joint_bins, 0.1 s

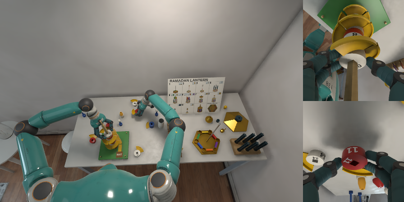R joints 87 44 -66 60 101 -68 -147, 632 -118 58, 4 42 -91, -100 9 0, 38, tips 0 -27 145, 12 28 146, -12 27 146. L joints 102 58 -67 109 -63 83 29, 388 57 222, -28 -28 -92, 72 -70 -1, 42, tips 0 30 145, 12 -30 146, -12 -29 147. Torso joints 434. Base. Camera -16 -199 1112, 57 -2 -82, -6 -100 -1

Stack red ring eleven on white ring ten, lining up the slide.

135 133 129 135 132 121 131 46 128 128 128 128 128 128 128 128 128 129 128 128 128 128 128 128 95 128 129 128 128 127 128 128 127 128 128 128 128 128
